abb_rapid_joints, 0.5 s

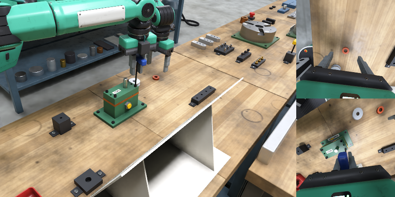R joints 107 -14 -99 49 -69 91 91, 630 188 159, 0 0 -100, 48 88 0, 17. L joints 116 59 -120 94 102 -81 -73, 604 419 67, 0 0 -100, 97 -23 0, 80. Torso joints 534. Camera 984 -468 580, -34 74 -58, 88 46 7
T_ROB_R: MoveAbsJ [107.1,-14.2,-98.7,49.0,-69.0,91.4,90.5], vmax, fine, tool0;
T_ROB_R: g_MoveTo 17.4;
T_ROB_L: MoveAbsJ [115.6,59.2,-120.4,93.8,102.1,-81.1,-73.2], vmax, fine, tool0;
T_ROB_L: g_MoveTo 80.0;
Set_torso [533.7];

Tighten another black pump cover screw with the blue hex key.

T_ROB_R: MoveAbsJ [109.1,-14.9,-103.0,48.7,-64.8,89.5,132.2], vmax, fine, tool0;
T_ROB_R: g_MoveTo 0.0;
T_ROB_L: MoveAbsJ [115.6,59.1,-120.4,93.8,102.1,-81.0,-73.2], vmax, fine, tool0;
